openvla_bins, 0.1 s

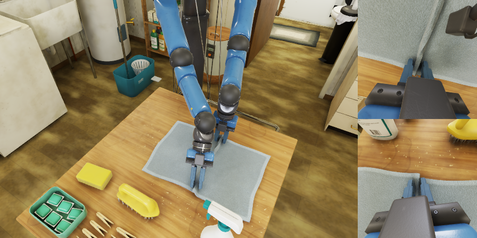R 63 232 880, -14 99 5, -98 -14 15, 19. L 176 82 1037, -4 76 64, -93 -26 25, 24. Camera 805, 0 -71 -70

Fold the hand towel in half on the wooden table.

128 128 128 128 128 128 26 128 128 128 128 128 128 39
